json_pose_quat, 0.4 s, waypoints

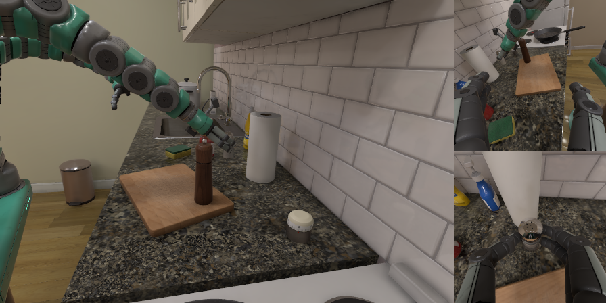R 724 -171 142, 75 -12 -64, -16 -99 0, 28, tips 0 -22 145, 12 23 146, -12 24 147. L 518 140 242, 11 -92 -38, -96 -1 -27, 126, tips 0 75 145, 12 -74 147, -12 -74 147. Camera 335 -809 380, 49 80 -33, 86 -51 4
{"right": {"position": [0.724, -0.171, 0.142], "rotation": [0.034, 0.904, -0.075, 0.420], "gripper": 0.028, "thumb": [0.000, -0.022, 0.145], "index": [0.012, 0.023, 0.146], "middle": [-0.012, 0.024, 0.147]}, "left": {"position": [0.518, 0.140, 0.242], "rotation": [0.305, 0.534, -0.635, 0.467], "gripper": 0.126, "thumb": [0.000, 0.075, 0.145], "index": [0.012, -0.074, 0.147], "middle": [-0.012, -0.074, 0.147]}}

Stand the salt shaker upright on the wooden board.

{"right": {"position": [0.658, -0.097, 0.119], "rotation": [0.034, 0.905, -0.078, 0.416], "gripper": 0.014, "thumb": [0.000, -0.009, 0.141], "index": [0.012, 0.013, 0.144], "middle": [-0.012, 0.012, 0.144]}, "left": {"rotation": [0.305, 0.534, -0.635, 0.468]}}
